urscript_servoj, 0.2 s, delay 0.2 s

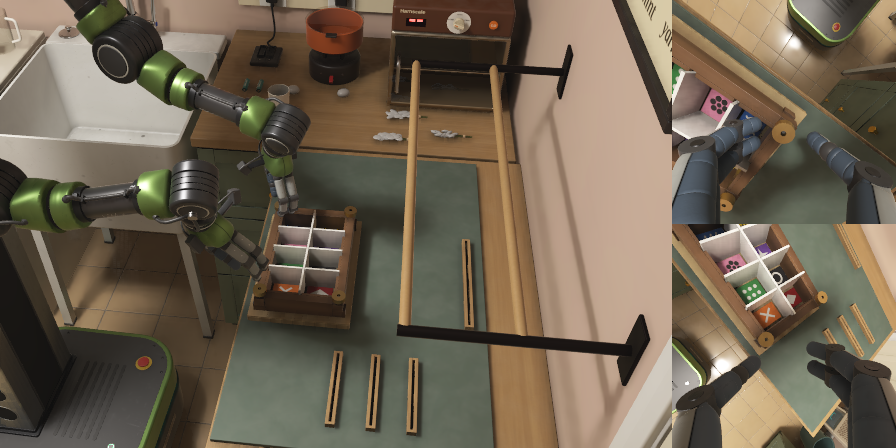R joints -2 12 92 24 -110 30, 587 -149 163, 47 9 -88, 80 -47 38, 49, tips 0 -34 146, 12 32 146, -12 33 146. L joints -16 33 49 -26 -109 -44, 597 115 91, 3 -4 -100, -53 85 -4, 49, tips 0 34 145, 12 -32 147, -12 -33 147. Torso joints 839. Base. Camera 851 -977 1091, -9 72 -69, 99 13 1
servoj([-0.0420, 0.2034, 1.6096, 0.4132, -1.9250, 0.5276]) # right
rq_move(155) # right
set_thumb([0.000, -0.034, 0.146]) # right
set_index([0.012, 0.032, 0.146]) # right
set_middle([-0.012, 0.033, 0.146]) # right
servoj([-0.2813, 0.5732, 0.8505, -0.4471, -1.9044, -0.7748]) # left
rq_move(156) # left
set_thumb([0.000, 0.034, 0.145]) # left
set_index([0.012, -0.032, 0.147]) # left
set_middle([-0.012, -0.033, 0.147]) # left
set_torso([0.839])
set_base([0.000, 0.000, 0.0000])

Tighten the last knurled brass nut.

servoj([-0.0422, 0.2019, 1.6127, 0.4133, -1.9257, 0.5283]) # right
set_thumb([0.000, -0.034, 0.145]) # right
set_index([0.012, 0.033, 0.146]) # right
set_middle([-0.012, 0.032, 0.146]) # right
servoj([-0.2530, 0.3124, 1.3917, -0.4587, -1.9312, -0.7607]) # left
rq_move(155) # left
